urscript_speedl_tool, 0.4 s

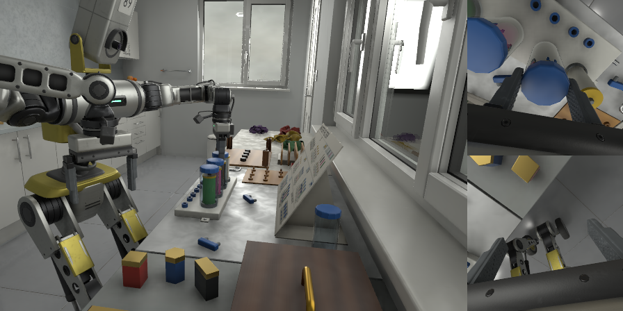R -263 239 628, 0 100 0, -72 0 -69, 110. L -39 273 1109, 0 100 0, -17 0 99, 58. Base. Camera 420, 1 24 97, 100 -3 0

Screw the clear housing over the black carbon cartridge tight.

speedl(in_tool([0.000, 0.000, 0.000, 0.00, 0.00, 0.00]), a=5) # right
rq_move(0) # right
speedl(in_tool([0.000, -0.001, 0.001, -0.01, 0.00, 2.05]), a=5) # left
rq_move(143) # left
set_base([0.000, 0.000, 0.000])
